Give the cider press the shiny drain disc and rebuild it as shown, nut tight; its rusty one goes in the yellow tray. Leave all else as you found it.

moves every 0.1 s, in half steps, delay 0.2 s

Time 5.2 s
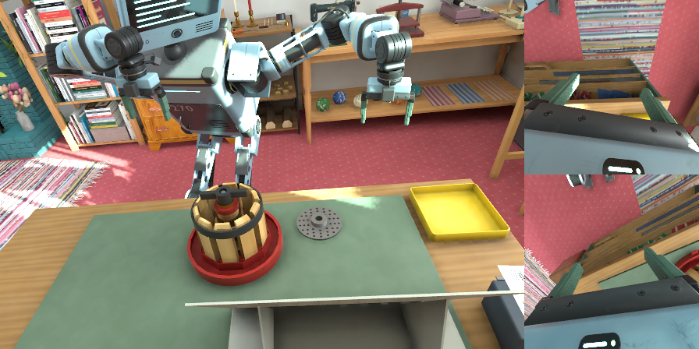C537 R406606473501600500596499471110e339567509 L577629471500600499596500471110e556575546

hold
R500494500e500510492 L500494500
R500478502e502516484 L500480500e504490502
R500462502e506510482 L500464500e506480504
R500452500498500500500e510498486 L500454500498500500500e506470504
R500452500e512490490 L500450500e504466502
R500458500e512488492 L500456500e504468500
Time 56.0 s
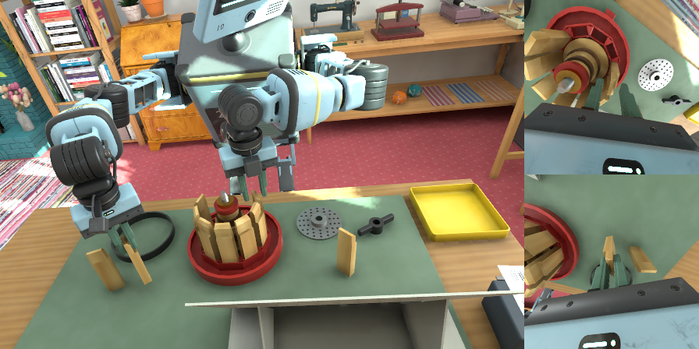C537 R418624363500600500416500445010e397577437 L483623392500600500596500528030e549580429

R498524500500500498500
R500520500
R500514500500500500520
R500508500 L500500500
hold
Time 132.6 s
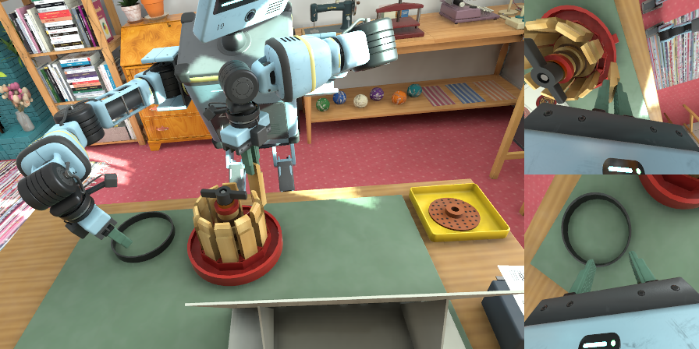C537 R397641383521594526578500438060e370593444 L482615408501600500562499579010e554559436

R478516492
hold
hold
hold
hold
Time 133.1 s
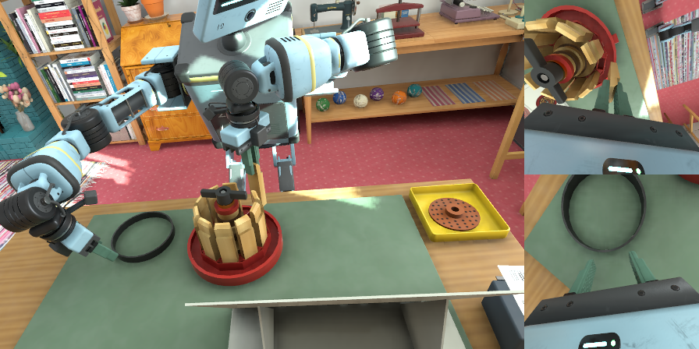C537 R391645381522593529580500440060e374595442 L482615408501600500562499579010e554559436

L492502488
R500500500 L483504476500498500500
L479506470
L479508470
L486512480500500500500
L494516490
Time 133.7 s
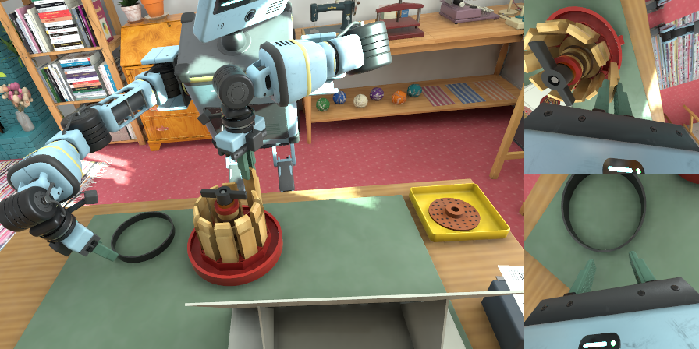C537 R391645381521593528580500440060e374595442 L478616403501600501561499579010e548561434

L498516496
R500500500 L500518500
L500520500
L500524500
L500526500
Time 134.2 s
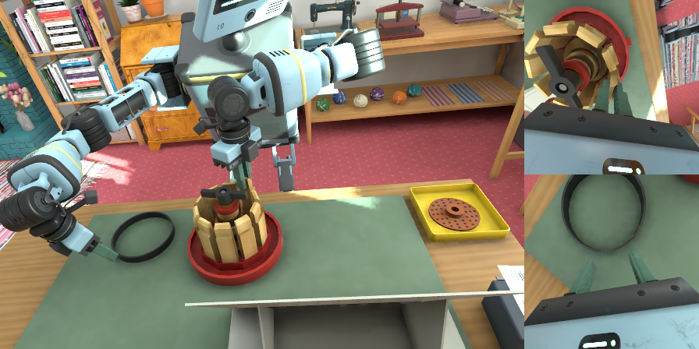C537 R391645381521593528580500440060e374595442 L477620401501600501561499579010e547564433

L500524500500500500520
L500516500
hold
hold
L500496500e498490504
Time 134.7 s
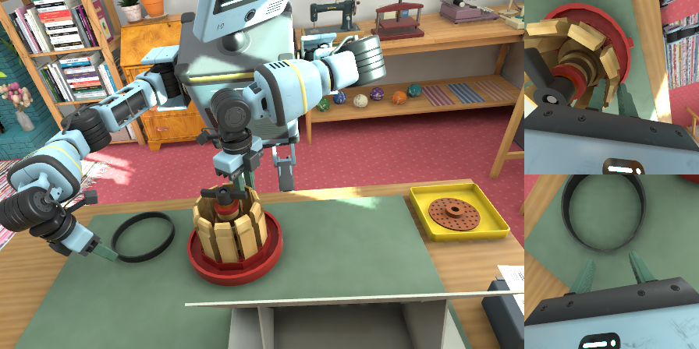C537 R391645381521593528580500440060e374595442 L477626401501600501561499579030e547566432

L500476500
L500452500
L500436500
L496432502500498500500
L486442504500490502500
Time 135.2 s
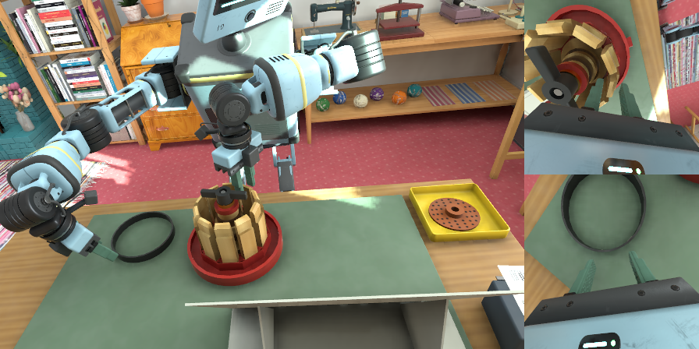C537 R391645381521593528580500440060e374595442 L477619401501600501561499579030e546561434

L478460506500484504500
L484480504500488502500e492502498
Le498524488
Le504538484
Le502538484
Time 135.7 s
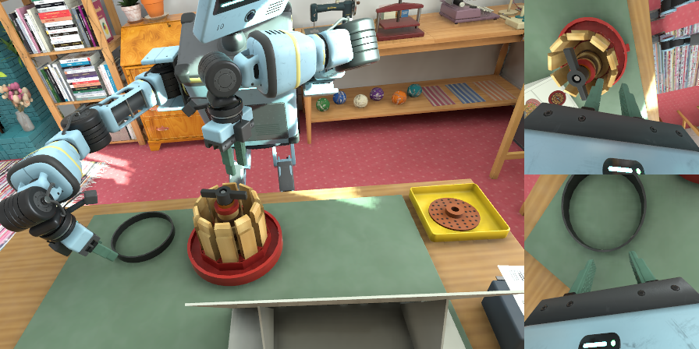C537 R391645381521593528580500440060e374595442 L473607402499600501554500584030e544560434

L496500500500498502530e500530488
L480500506498484504500e492518492
L462502513498470506500
L450508517498464508500
L448512517498464510500
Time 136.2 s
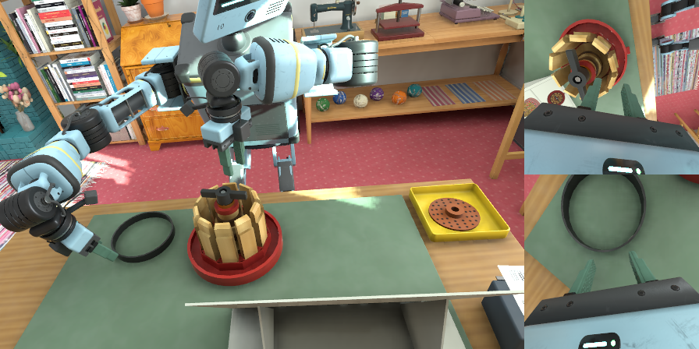C537 R391645381521593529580500440060e374595442 L471608403497600500546502589051e542567432

L452516515498464510500
L452518515498464510500
L452520513498462510500e478512494
L452522513498464510500
L452526515498464510500
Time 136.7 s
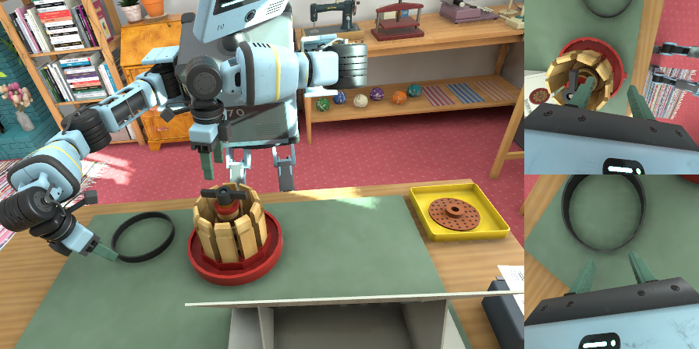C537 R391645381521593528580500440060e374595442 L457612407489599496513506599060e536568431

L452528515498462510500
L452530515498464510500
L452534515498464510500
L452540513498462510500
L452544513498464510500
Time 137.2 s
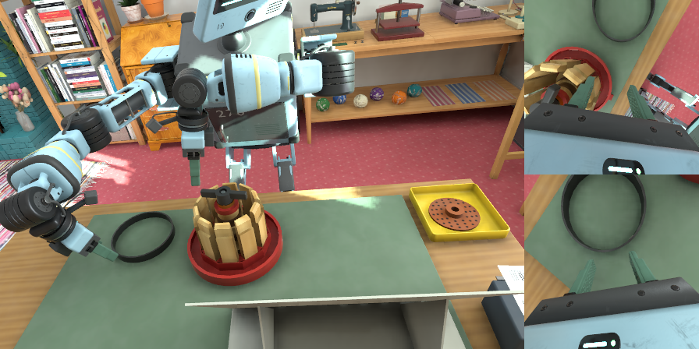C537 R391645381521593529580500440060e374595442 L444619412482598489477507597060e529570430

L452546513498464508500
L454548515498462508500
L454548515498462510500
L454548515498464510500
L454548513498464510500
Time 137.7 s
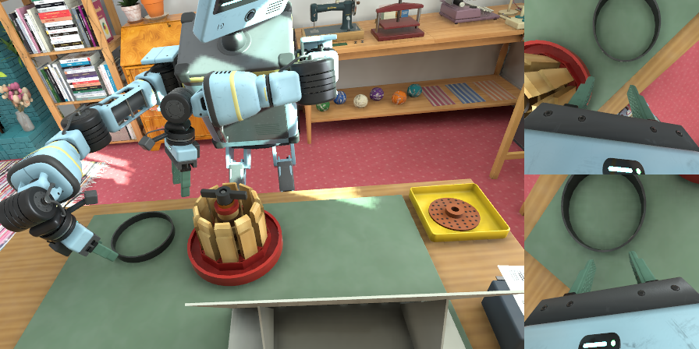C537 R391645381521593528580500440060e374595442 L431632416480596480444505583060e518574431

L456546513498464510500
L464538511498472508500
L474526509498480506500
L488512504
hold
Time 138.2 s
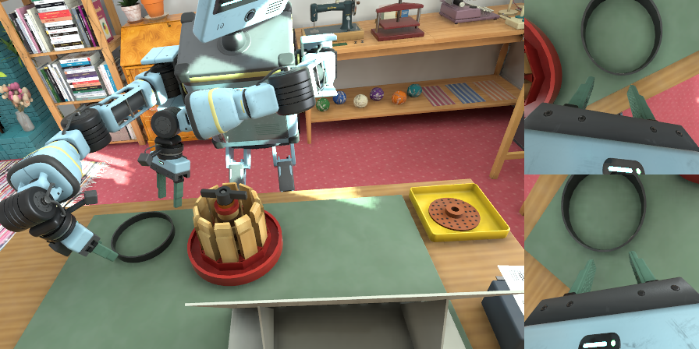C537 R391645381521593528580500440060e374595442 L419644419479594472421501562060e507579433

L500500500500500500500
hold
R500502500 L500504500
R500516500 L500516500
R500532500 L500530498
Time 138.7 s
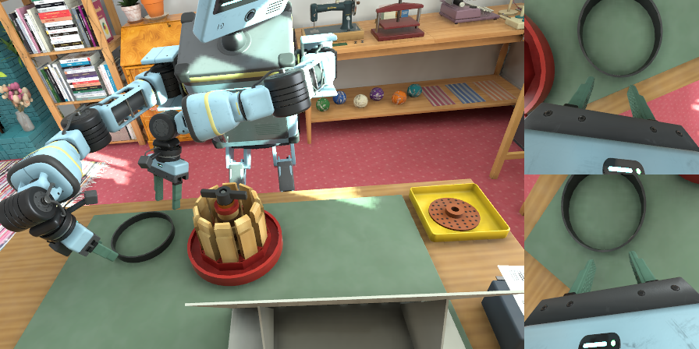C537 R391645381521593528580500440060e374595442 L419645420479594472420500559060e506580434

R500540500 L500538498
R502540502 L500538498
R506526508 L496526492e496526498
R508512512 L492512488e494532498
R508504512 L490504486e494524500
